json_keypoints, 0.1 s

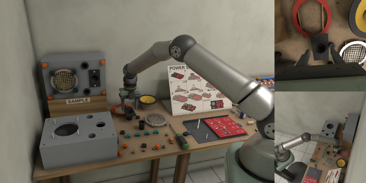R 618 -327 74, 0 0 -100, -81 -58 0, 63. Base. Camera 295 597 670, 26 -85 -45, -95 -31 4
{"arm": {"points": [617.6, -326.5, 194.0, 651.7, -302.6, 74.0, 584.0, -350.8, 74.0]}, "base": [0.0, 0.0, 0.000]}

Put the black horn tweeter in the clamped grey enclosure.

{"arm": {"points": [618.1, -327.8, 189.0, 652.4, -303.8, 69.0, 584.3, -352.3, 68.9]}, "base": [-0.1, 0.0, 0.000]}
